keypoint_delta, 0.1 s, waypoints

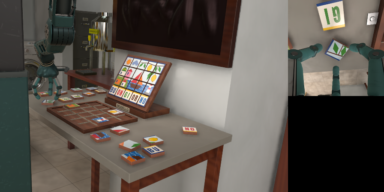R -430 355 1304, 0 100 0, 11 0 -99, 73, tips 0 -45 152, 39 23 152, -39 22 152. Base. Camera 1195, 2 24 97, 100 -6 0

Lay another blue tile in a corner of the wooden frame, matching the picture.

R500500501500501502500500493t500500500i500500500m500500500 B500500500
